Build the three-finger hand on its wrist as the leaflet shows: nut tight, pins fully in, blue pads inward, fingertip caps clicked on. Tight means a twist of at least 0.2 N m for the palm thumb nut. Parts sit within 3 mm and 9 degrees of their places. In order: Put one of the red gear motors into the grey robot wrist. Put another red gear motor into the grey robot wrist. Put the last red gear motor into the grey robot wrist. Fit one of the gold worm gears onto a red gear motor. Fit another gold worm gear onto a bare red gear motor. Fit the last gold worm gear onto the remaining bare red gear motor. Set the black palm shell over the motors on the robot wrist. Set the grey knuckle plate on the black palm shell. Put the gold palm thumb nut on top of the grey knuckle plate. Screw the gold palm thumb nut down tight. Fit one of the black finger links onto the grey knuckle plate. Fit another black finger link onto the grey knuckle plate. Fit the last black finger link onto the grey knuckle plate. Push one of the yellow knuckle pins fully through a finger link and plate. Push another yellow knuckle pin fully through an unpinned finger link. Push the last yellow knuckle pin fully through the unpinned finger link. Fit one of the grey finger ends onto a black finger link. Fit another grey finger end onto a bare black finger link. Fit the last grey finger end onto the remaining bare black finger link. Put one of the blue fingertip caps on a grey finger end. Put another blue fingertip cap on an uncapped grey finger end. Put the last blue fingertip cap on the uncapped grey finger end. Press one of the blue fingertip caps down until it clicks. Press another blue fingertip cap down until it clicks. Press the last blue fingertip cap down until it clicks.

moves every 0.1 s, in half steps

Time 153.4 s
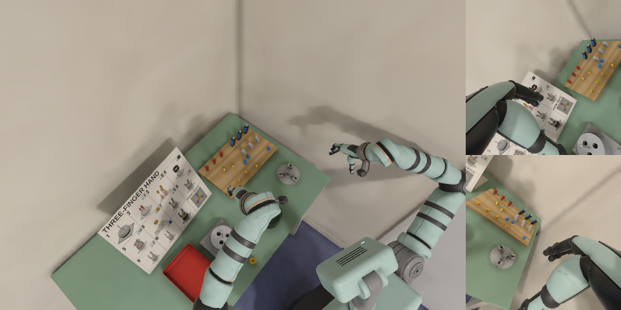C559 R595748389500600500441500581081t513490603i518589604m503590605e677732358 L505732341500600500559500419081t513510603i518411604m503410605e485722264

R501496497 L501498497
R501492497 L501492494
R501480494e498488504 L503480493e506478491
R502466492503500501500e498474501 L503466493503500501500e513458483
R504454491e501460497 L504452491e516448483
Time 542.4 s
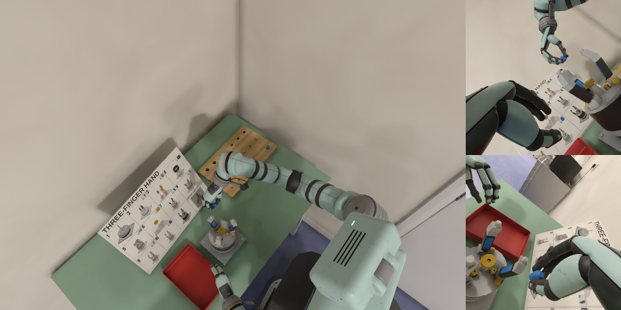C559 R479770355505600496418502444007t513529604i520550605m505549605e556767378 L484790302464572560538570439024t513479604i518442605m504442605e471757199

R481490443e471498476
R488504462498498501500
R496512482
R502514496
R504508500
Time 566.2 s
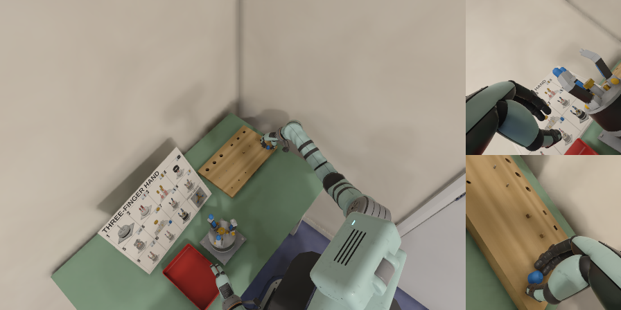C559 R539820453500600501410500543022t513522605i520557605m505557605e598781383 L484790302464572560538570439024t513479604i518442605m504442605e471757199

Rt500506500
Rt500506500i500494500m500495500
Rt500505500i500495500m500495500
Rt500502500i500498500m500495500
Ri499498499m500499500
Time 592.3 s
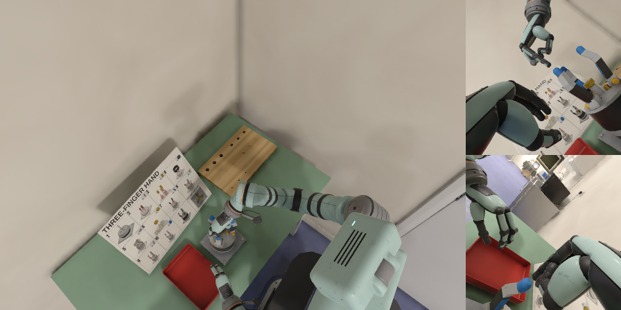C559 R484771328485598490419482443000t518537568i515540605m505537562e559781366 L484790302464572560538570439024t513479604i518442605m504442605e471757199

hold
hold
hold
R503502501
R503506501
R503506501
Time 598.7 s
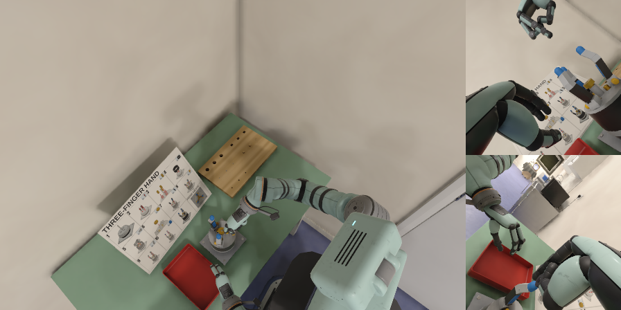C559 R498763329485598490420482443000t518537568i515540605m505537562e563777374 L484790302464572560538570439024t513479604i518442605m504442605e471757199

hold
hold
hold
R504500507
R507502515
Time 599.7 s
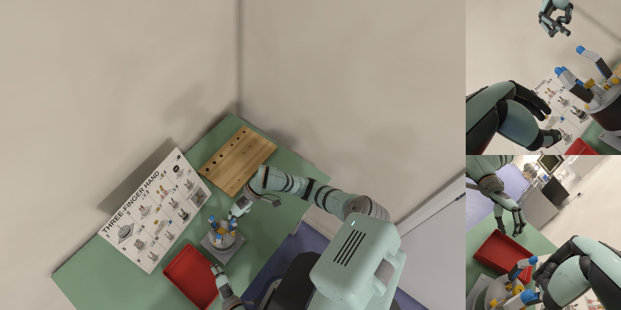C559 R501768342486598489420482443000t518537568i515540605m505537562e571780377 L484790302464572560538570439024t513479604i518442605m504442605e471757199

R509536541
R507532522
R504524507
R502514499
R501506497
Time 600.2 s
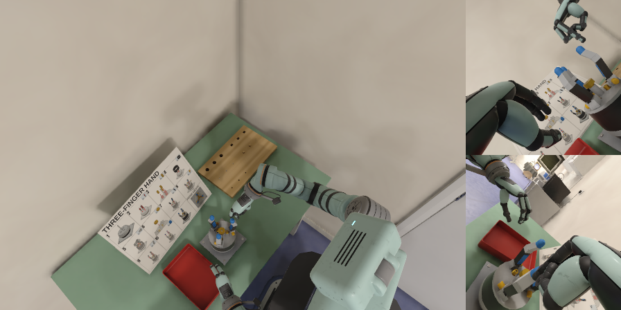C559 R501775346486598489420482443000t518537568i515540605m505537562e577785374 L484790302464572560538570439024t513479604i518442605m504442605e471757199

hold
R503498501
hold
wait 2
R499506498
R496514498e500514481
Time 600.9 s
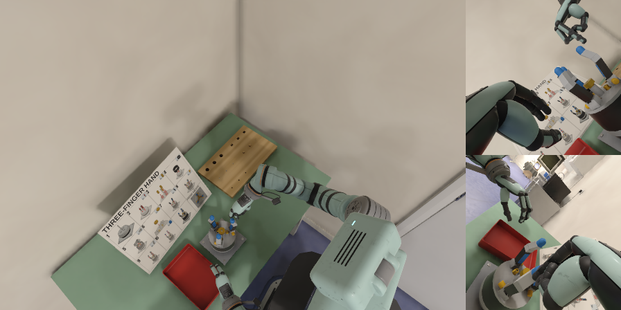C559 R501776346486598490420482443000t518537568i515540605m505537562e578786373 L484790302464572560538570439024t513479604i518442605m504442605e471757199

R495510496
R493502497
R493500497
R492498495
R491496494
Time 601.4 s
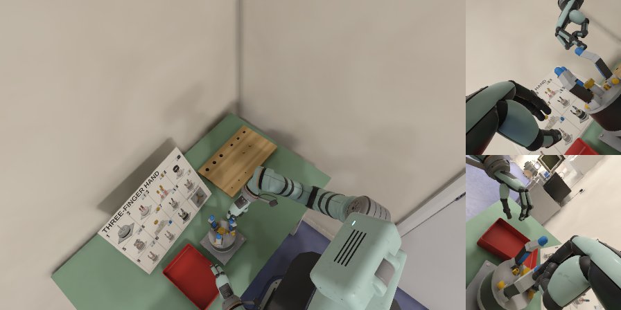C559 R499778346486598490420482443000t518537568i515540605m505537562e576787371 L484790302464572560538570439024t513479604i518442605m504442605e471757199

R491496494
R492496495
R493496497
hold
R503496501
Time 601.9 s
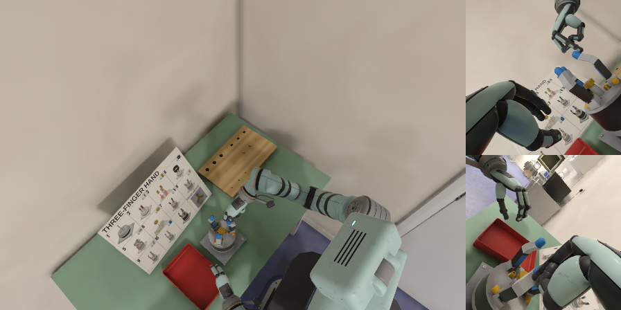C559 R497778345486598490420482443000t518537568i515539604m505537562e574787370 L484790302464572560538570439024t513479604i518442605m504442605e471757199

R508498502
R511498503
R512498504
R512498504
R511498503
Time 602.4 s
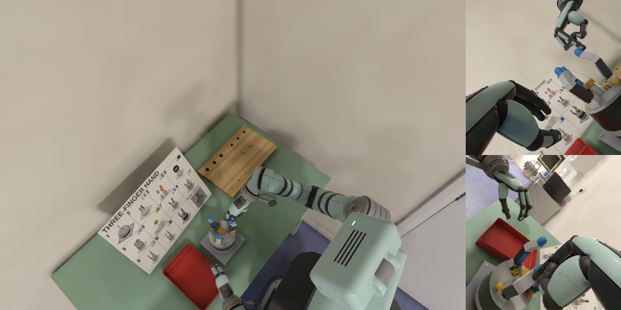C559 R499778346486598490420482443000t518537568i515540605m505537562e576787371 L484790302464572560538570439024t513479604i518442605m504442605e471757199

R510498501
R511494503
R511492503
hold
R503496501
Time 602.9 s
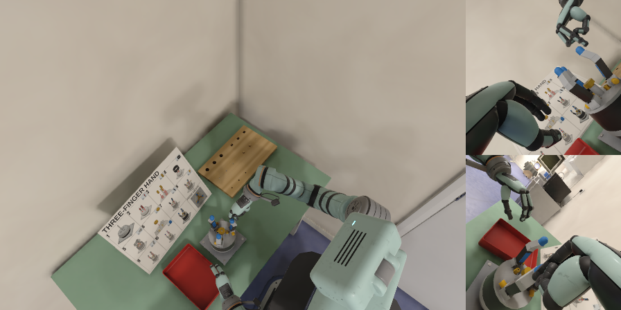C559 R501778346486598490420482443000t518537568i515540605m505537562e578787372 L484790302464572560538570439024t513479604i518442605m504442605e471757199

hold
hold
R504492500
R504484500e494496501
R504476500
R506470501
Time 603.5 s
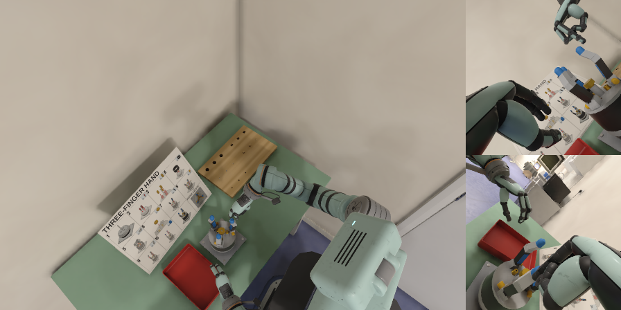C559 R501775346486598490420482443000t518537568i515540605m505537562e577785373 L484790302464572560538570439024t513479604i518442605m504442605e471757199

R509470504
R515470505
R522466510
R527462514
R524466511e507482522
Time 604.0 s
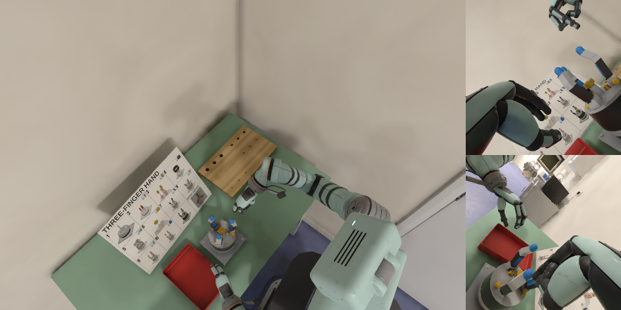C559 R506766349486598490420482443000t518537568i515540605m505537562e578779381 L484790302464572560538570439024t513479604i518442605m504442605e471757199

R517476508500500500500
R510486505
R507490503
hold
hold
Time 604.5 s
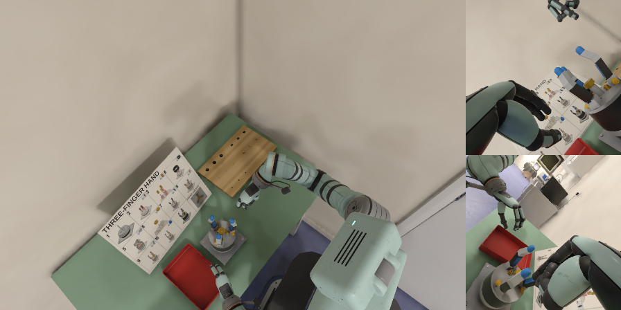C559 R508763350486598490420482443000t518537568i515540605m505537562e579776384 L484790302464572560538570439024t513479604i518442605m504442605e471757199

hold
hold
hold
hold
hold
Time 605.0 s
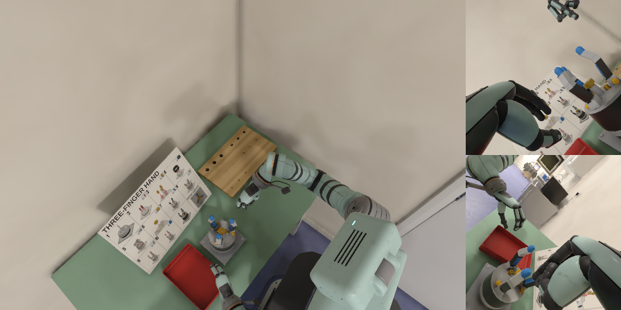C559 R508763350486598490420482443000t518537568i515540605m505537562e579776384 L484790302464572560538570439024t513479604i518442605m504442605e471757199

hold
hold
hold
hold
hold
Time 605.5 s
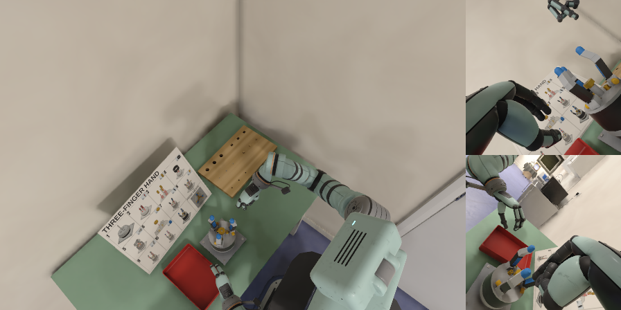C559 R508763350486598490420482443000t518537568i515540605m505537562e579776384 L484790302464572560538570439024t513479604i518442605m504442605e471757199

done
